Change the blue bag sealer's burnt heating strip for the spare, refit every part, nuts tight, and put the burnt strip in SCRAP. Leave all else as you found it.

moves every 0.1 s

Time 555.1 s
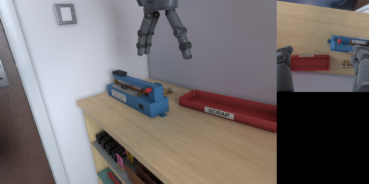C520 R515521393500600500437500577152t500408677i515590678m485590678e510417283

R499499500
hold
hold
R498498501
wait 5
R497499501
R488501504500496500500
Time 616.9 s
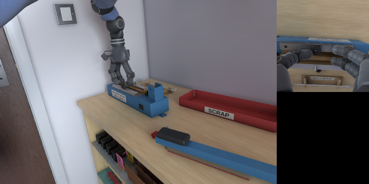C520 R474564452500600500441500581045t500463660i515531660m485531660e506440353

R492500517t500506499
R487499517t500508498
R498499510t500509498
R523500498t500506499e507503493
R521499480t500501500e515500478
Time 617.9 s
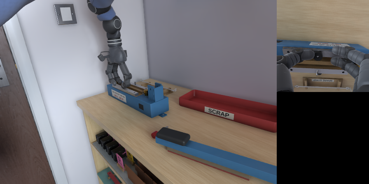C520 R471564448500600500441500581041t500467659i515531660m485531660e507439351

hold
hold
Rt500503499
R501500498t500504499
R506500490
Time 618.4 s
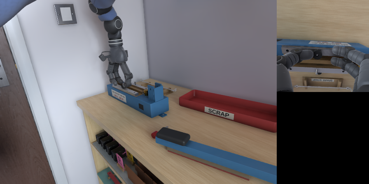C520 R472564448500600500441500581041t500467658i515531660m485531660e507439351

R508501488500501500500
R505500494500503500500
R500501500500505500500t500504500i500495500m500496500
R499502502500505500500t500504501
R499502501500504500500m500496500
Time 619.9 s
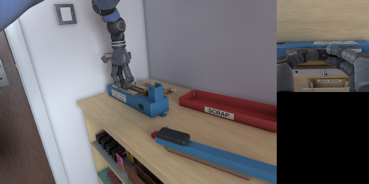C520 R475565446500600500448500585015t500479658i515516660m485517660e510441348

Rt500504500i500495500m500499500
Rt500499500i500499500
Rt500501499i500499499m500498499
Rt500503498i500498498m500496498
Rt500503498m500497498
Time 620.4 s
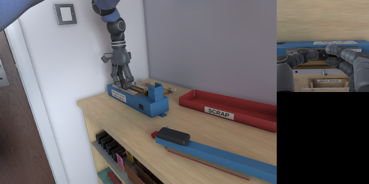C520 R475565446500600500448500585013t500480658i515515660m485516660e510441348

Rt500503499i500497499m500496499
Rt500503499
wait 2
R499499500500491500500
R499499500500484500500e495495502
R499497500500488500500i500496498
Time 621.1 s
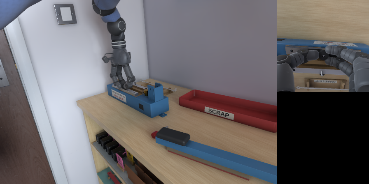C520 R475565446499600500438500578012t500480658i515515660m485516660e509440348

R499495501t500504498m500496498
R499492500
R499490500t500505498i500496498m500495498
R498493500
hold
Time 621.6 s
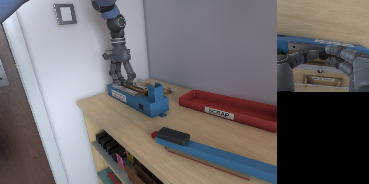C520 R475562446499600500435500576012t500480658i515514660m485515660e508438347

hold
hold
R499496500
R497493500
R485490499500501499500
R471489497500503499500
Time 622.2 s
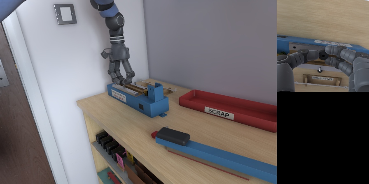C520 R473560445500600500435500576012t500480658i515514660m485515660e508437347

R461495496500504500500e493497508
R458505496500504500500
R464520496500503500500
R473531497500503501500
R484537499e505523518
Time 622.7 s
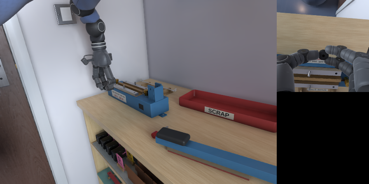C520 R454567442500600500441500581012t500480658i515514660m485515660e506440354

R493538499
R497532500500500500500
R498525500
R498516500
R499509500t500503499i500497499m500496499
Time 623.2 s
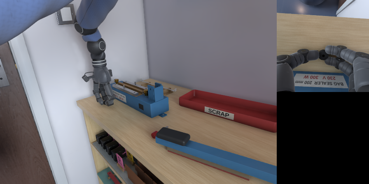C520 R452583442500600500441500581012t500480658i515514660m485515660e508450360

R499503500t500501500i500499500m500499500
Rt500499500i500501500m500501500
R499499500t500498500i500502500m500502500
Rt500497500i500504500m500503500
Rt500496500i500505500m500505500
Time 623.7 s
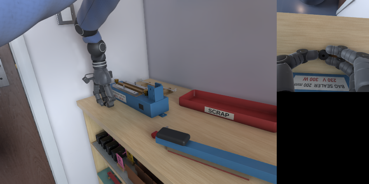C520 R452584442500600500441500581016t500478659i515516660m485517660e508451360

Rt500495500i500508500m500508500
Rt500498500i500506500m500508500
Rm500504500
Rm500501500
Rm500499500
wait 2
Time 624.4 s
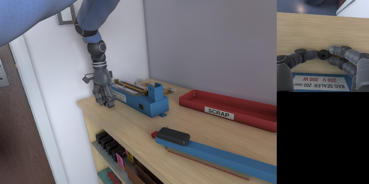C520 R452584442500600500441500581027t500475659i515524660m485524660e508451360

R499492500
R499482500e496489495
R499467500500499500500e493479490
R500456500500496500500t500503500i500497500m500497500e491474486
R505455501499486499500t500502499i500498499m500498499
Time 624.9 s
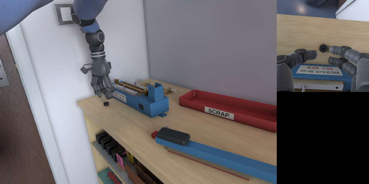C520 R453571442500600500439500579026t500475659i515523660m485523660e506442355

R511461502499477499500t500503500i500497500m500497500
R513473503499472499500t500501499i500499499m500499499
R514484502498470499500t500501500i500499500m500499500e488482495
R514491502499470498500i500499500m500499500e488485498
R514493503500470498500t500499501i500500501m500501501e490487497
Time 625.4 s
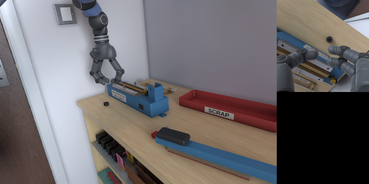C520 R460558444502600499408502539021t500478658i515521660m485521660e499430350

R514496502499469498500t500501500i500499500m500499500
R514496502500469498500
R513498502500469498500t500501500m500499500
R514498501500469498500e493491497
R513499502501469498500e494491496
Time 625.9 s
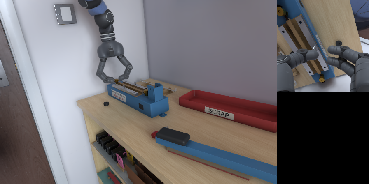C520 R468557445505600500401505486019t500478658i515520660m485520660e495424348

R513501502501470498500e497494496
R512507501501474498500e500499498
R510511501501479499500
R505508501500488499500
hold
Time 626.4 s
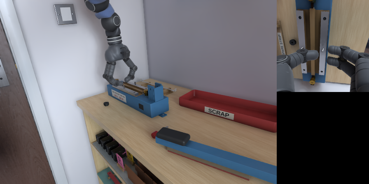C520 R475561446506600504419507441019t500478658i515520660m485520660e495423347

hold
hold
R499508500
R499517500
R499515500
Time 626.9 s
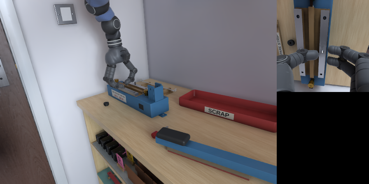C520 R475565446506600504419508441019t500478658i515520660m485520660e496425348

R499508500
hold
R499500500
Rt500504500i500496500m500496500
Ri500495500m500495500
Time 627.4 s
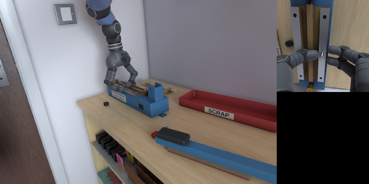C520 R475567446506600504419508441018t500479658i515519660m485520660e496426349

Rt500504500i500495500m500495500
Rt500503500i500495500m500495500
R498499500t500500499i500499499m500499499
Rt500503497i500497498m500497498
Rt500507495i500495497m500495497
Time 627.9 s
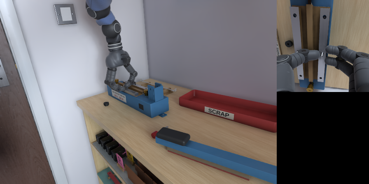C520 R475567446506600504419508441012t500481659i515515660m485515660e496426349

Rt500508495
Rt500509496i500494498m500494498
R499497500499500501500
R499496500498500503500
R499494501498500504500i500493497m500493497
R500493501498500504500
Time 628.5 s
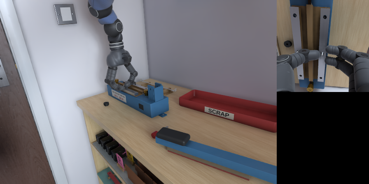C520 R475566446503600502419503441011t500482659i515515660m485516660e497427349

R499491500498500503500e499499500
R499490500
R499489501
R499489500
R499487500
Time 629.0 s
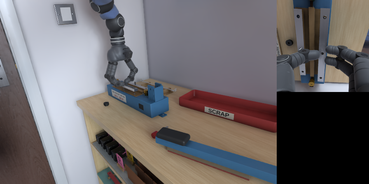C520 R475561446500600500419500441011t500482659i515515660m485515660e496425347

R499486500
R498490500
hold
hold
hold
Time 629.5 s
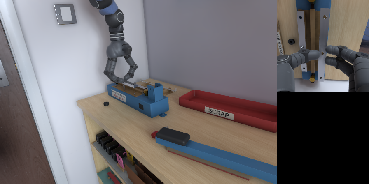C520 R475558446500600500419500441011t500482659i515515660m485515660e496423346

R490497494
R480496486
R471500478e501496492
R464509473e502498494
R460516472e504502498
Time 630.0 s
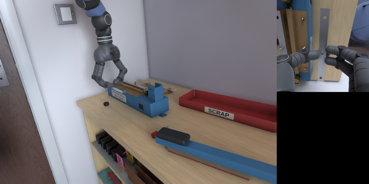C520 R461560435501600501419501441011t500482659i515515660m485515660e496421342

R461521472e505507502
R468529477e507513509
R477536483499499501500e509519516
R487536491e509521518
R495531497e508520515
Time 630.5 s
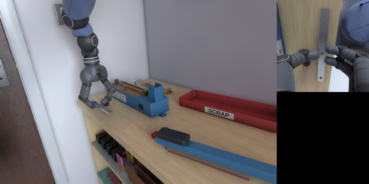C520 R449578425500600500420500441011t500482659i515515660m485515660e498427348

R498519499
R498510500t500507496i500495498m500495498
Rt500502498i500498499m500498499
Rt500499500i500501500m500501500
Rt500497500i500502500m500502500
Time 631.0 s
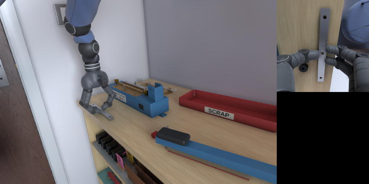C520 R449582425500600500420500441012t500481659i515516660m485516660e500431351

Rt500496500i500504500m500504500
Rt500496500i500505500m500505500
R499499500t500498500
hold
hold
hold
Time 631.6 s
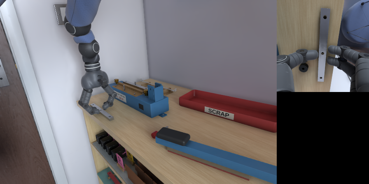C520 R449582425500600500420500441021t500477659i515521660m485521660e500431351

R499497500
R499491500t500501500
R500474501
R502457503e493478480
R511452509499500501500e492477479
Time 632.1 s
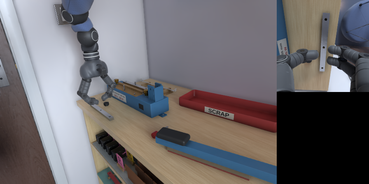C520 R451569426500600500420500440020t500478659i515521660m485521660e498425346

R521457516498500502500e494484484
R532470525498501503500e498495494
R540482531498501503500
R544491533497500503500
R544495532497500503500
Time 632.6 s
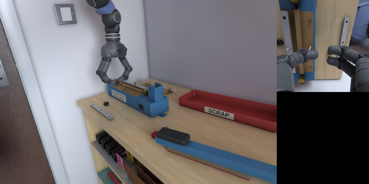C520 R470557442493600495420491441020t500478659i515521660m485521660e497423344

R542498532498500502500e498512522
R540501531499500502500e496513524
R531508524499500502500e498515523
R521512516
R510508508
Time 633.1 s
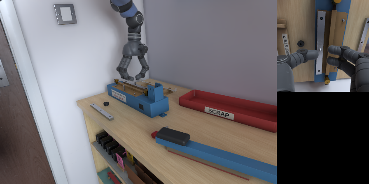C520 R487561455489599492420486442020t500478659i515521660m485521660e496430355

hold
R498499500
hold
hold
hold
R499508500
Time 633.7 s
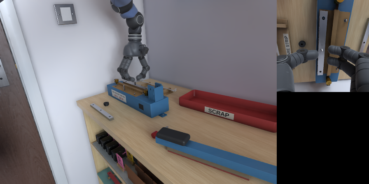C520 R487561455489599493420487442020t500478659i515521660m485521660e496431355

R499516500
R499515500
R499508500
R498502500
hold
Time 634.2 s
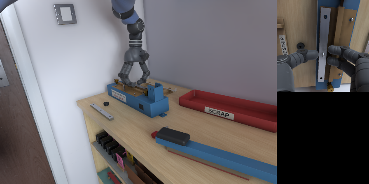C520 R487567455489599493420487442020t500478659i515521660m485521660e498434357

R499499500
Rt500505500i500495500m500495500
hold
Ri500495500m500495500
Rt500499500i500495500m500495500
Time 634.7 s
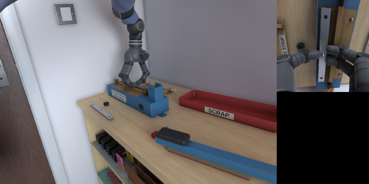C520 R487567455489599493420487442012t500482659i515517661m485517661e498434357

Rt500500499i500498499m500498499
Rt500502497i500498498m500498498
R498499500500500499500t500505498i500498499m500498499
R498497500502500497500m500498499
R498494500504500495500i500497499m500497499
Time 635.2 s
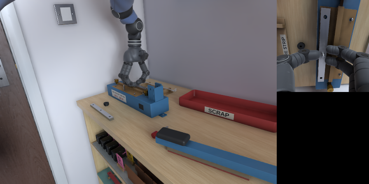C520 R487567455492600495420491441011t500482659i515516661m485516661e498433356

R498493499505500493500t500505498i500496498m500496498
R498492499504500493500t500505497i500495497
R498491500502500496500t500506497m500495498
R498490501
R499489500t500507496i500494497m500494497
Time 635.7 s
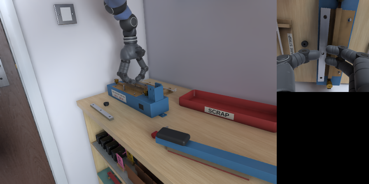C520 R487563455499600500419499441011t500482659i515516660m485516661e496429353

R499487500
R499486500
R498488500t500508495i500493496m500493496
hold
R499497501
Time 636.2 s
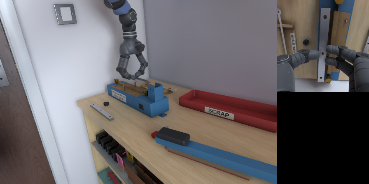C520 R487558455499600500419499441011t500482659i515516660m485516660e495426351

hold
Rt500509494i500492496m500492496
R498492499e496496500
R498481498
R497473490
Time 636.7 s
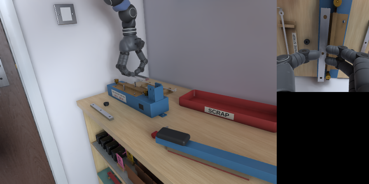C520 R487553454499600500419499441011t500482659i515516660m485516660e493424350

R497473476
R496480463
R494492454e510488462
R494501451e512492462
R494505451e513496462
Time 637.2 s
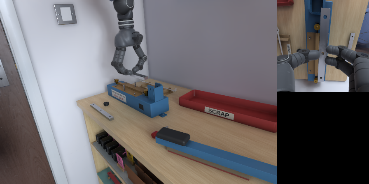C520 R486547432500600500419500441011t500482659i515516660m485516660e498416331

R493508451499500500500e513499463
R493509451e513500464
R494509451e513501464
R494511452e512502465
R494514453e512504466
